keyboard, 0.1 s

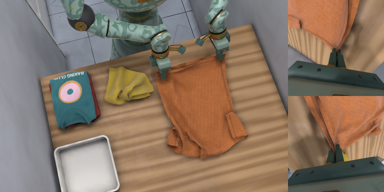R 67 1243 410, 11 89 -44, 24 -45 -86, 3. L 308 1239 493, 22 89 -41, -21 45 87, 3. Base. Camera 1302, -1 97 25, 100 1 0

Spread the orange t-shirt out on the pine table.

R> a3 f8 w13 i3 j1 x3 L> a4 f9 w14 i3 j1 x3
